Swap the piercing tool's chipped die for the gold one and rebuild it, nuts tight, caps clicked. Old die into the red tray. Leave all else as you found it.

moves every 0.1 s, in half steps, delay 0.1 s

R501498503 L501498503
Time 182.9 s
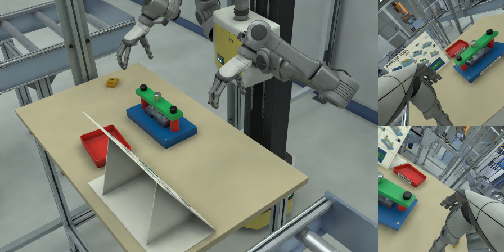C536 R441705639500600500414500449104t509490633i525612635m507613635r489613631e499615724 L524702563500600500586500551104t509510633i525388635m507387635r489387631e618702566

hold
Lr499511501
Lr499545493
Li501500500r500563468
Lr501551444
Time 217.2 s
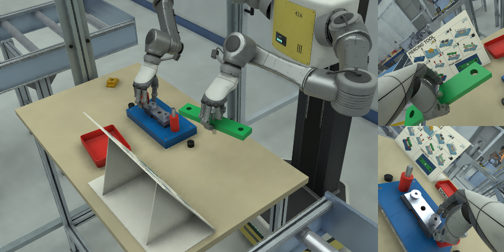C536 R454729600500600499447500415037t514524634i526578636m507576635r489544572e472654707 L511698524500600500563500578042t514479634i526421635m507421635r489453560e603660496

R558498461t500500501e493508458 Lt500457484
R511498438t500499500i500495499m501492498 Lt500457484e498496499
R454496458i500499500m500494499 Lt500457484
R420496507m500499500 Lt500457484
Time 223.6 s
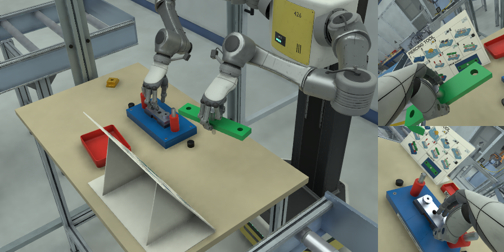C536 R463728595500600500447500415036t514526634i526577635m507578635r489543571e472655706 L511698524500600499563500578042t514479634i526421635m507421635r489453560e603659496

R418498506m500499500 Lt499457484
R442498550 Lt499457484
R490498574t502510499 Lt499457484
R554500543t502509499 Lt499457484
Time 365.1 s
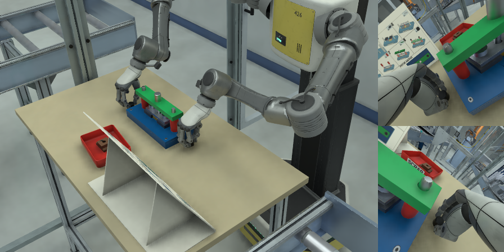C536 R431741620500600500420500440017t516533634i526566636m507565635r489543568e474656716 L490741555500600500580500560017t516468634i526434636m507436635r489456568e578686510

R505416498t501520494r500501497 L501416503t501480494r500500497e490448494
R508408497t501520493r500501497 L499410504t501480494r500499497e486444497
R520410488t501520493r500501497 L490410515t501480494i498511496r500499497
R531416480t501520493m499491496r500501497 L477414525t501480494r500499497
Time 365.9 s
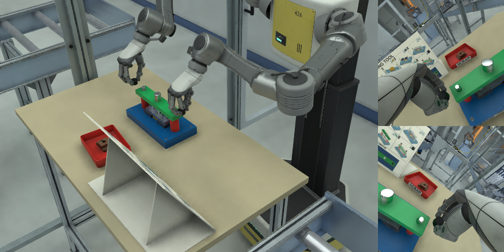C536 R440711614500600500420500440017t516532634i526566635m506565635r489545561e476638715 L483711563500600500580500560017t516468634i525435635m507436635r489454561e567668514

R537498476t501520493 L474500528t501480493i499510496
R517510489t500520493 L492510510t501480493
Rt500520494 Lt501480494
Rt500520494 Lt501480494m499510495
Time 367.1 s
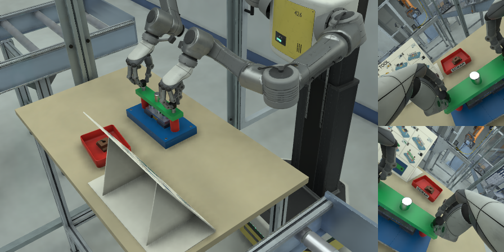C536 R447710608500600500420500440016t516532634i526566635m506565635r489547560e475638711 L477710569500600500580500560017t516468634i526435635m507437635r489454560e560668520

Rt499520493 Lt501480494
Rt499520493 Lt501480494
R503500499498500499500t499520493 L504500500t501480494m499509496
R503500499496500499500t499520494 L505502498501500503500t501480494
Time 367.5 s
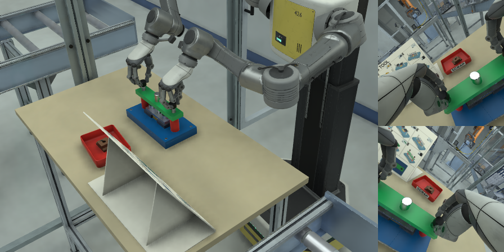C536 R447710608500600500420500440016t516532634i526566635m506565635r489547560e475638711 L477710569500600500580500560017t516468634i526435635m507437635r489454560e560668520

R504506501496500499500t499520494 L505506498500500504500t501480494
R504514501t498520494 L503512499t501480494
R502518501t498520494e497508492 L502516501t501480494
R503518499t498520493 L502518501t500480494
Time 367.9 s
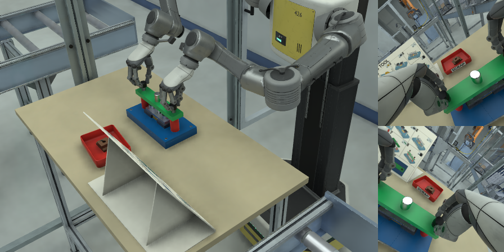C536 R448712608501600498420500440017t516532634i526566635m506565635r489547560e475639712 L477712569498600500580501560017t516468634i526435635m506437635r489454560e561669519

R503514499t498520493 L503516499t500480494
R504512500t498520493 L503512499t500480494
R504508500t498520494 L503508499t500480493
R504510500t498520494 L503512499t500480493
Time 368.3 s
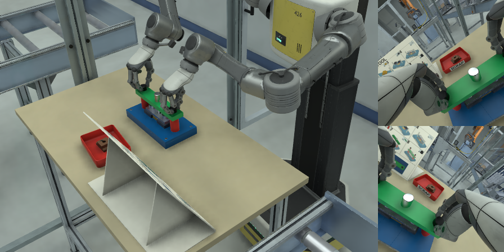C536 R447715608501600498420499440016t516532634i526566635m506565635r489547560e475641712 L477715569498600500580502560016t515468634i526435635m506437635r489454560e561671519

R503512499t498519494 L503512499t500480493
Rt498520494 Lt500480494
Rt497520494 L503510499t500480494
Rt497520494 Lt500480494
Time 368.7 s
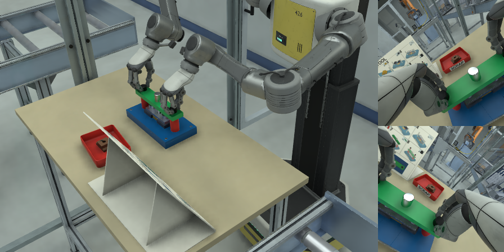C536 R447716608500600498420499440016t516532634i525565635m506565635r489547560e475641711 L477716569497600500580502560016t516468633i526435635m506437635r489454560e562672520

Rt497520494 Lt500480494m500508497
R504504500t497520493 L503504499t500480494
R504496500t497520493 L503496499t500480494
R504492500t497520494 L503492499t500480494
R504492500t497520494 Lt500480494
R504492500t497520494 Lt500479494
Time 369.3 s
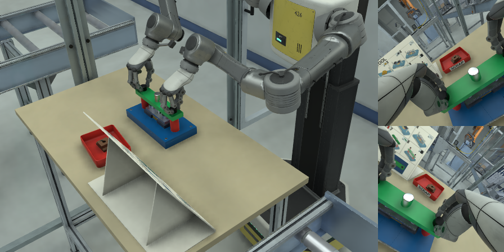C536 R447715608501600498420499440017t516532634i525565635m506565635r489547560e475641712 L477715569498600501580501560017t515469634i526435635m506437635r489454560e561672519

Rt497520493 Lt500479494
Rt497520493 Lt500479494
R504494500t498510497i499494498m500496498 Lt500489497i499505498m500504498
R504496500t500500501i500499500m500499500 L503498499t500500499i500501500m500501500
R503498499t500499500i500501500m500501500 Lt500501500i500499500m500499500
hold
Rt500500499i500501499m500501499 Lt500499500i500499500m500499500
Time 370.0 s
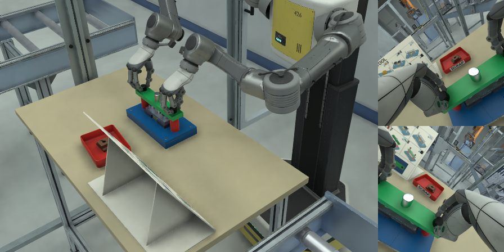C536 R447715608501600498420499440020t515530635i526567636m506566636r489547560e475641712 L477715569498600500580501560020t515471634i526434635m506436636r489454560e561671519

Rt500500499i500501500m500501500 Lt500500499i500499500m500499500
Rt499496500i500505500m500506500 Lt499504500i500495500m500494500r500500501
Rt499492500i500509500m500510500r500498505 Lt499508500i500490500m500488500r500502505
R504490500t498490500i500511500m500512500 L504490500t498510500i500488500m500486500r500501506
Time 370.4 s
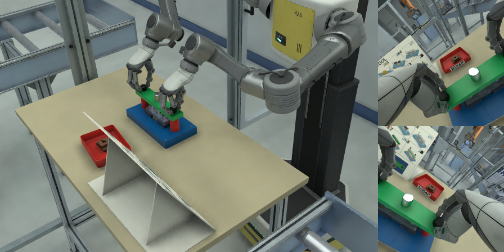C536 R447715608501600498420499440026t515527634i526570635m506570635r489547560e475641712 L477715569498600500580501560026t515473634i526430635m506432636r489454561e561671519

R504474500t498490500i500512500m500512500r500499506 L504476500t498510500i500488500m500487500r500501506
R500458515t498490500i500511500m500511500r500499506 L517460494t498510500i500489500m500489500r500501506e506472491
R496446543i500509500m500509500r500499505 L543446484t499508500i500491500m500491500
R494442571502500501500i500505500r500499504e527464562 L569442473499500497500t499504500
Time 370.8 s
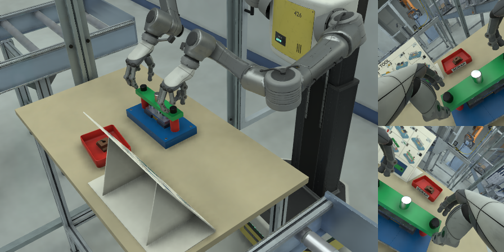C536 R447710610501600498420499440054t513515634i526585635m507585635r489544569e476638713 L479710568498600501580501560055t513486634i526415636m506415636r489456569e562669519

R491446589t500499500e535464574 L587446465t500501500r500500501
R489454593504500501500 L590454462t500499500
R488460586 L583462464501500496500
R491472561 L560472472500500496500t500499500
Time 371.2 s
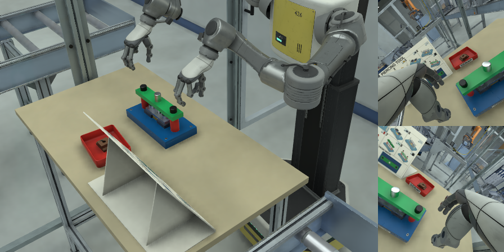C536 R444698631500600499420499440060t512513634i526589635m507589635r489544571e485631733 L497698560498600500580501560061t512488634i526411636m506411636r489456571e577661507

R497486529 L529486486
hold
hold
hold
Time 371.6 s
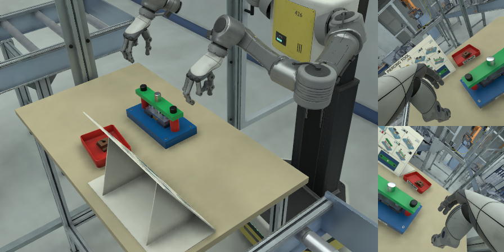C536 R444697634500600499420500440060t512513634i526589635m507589635r489544571e487630736 L501697558500600500580500560060t512487634i526411636m506411636r489456571e579660506

hold
hold
hold
hold
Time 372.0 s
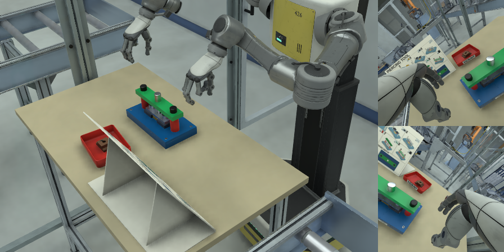C536 R444697634500600500420500440060t512513634i526589635m507589635r489544571e487630736 L501697558500600500580500560060t512487634i526411636m506411636r489456571e579660506

hold
hold
hold
hold
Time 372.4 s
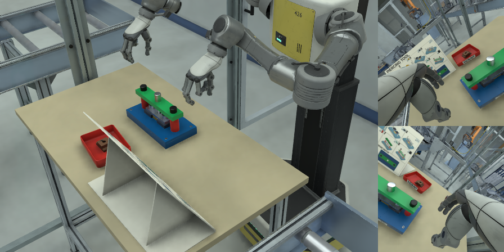C536 R444697634500600500420500440060t512513634i526589635m507589635r489544571e487630736 L501697558500600500580500560060t512487634i526411636m506411636r489456571e579660506

hold
hold
hold
hold
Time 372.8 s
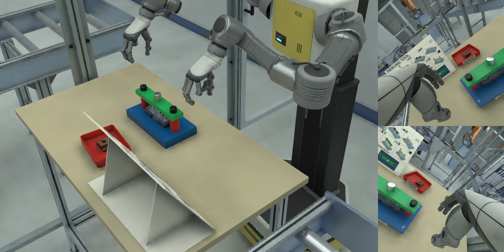C536 R444697634500600500420500440060t512513634i526589635m507589635r489544571e487630736 L501697558500600500580500560060t512487634i526411636m506411636r489456571e579660506

done
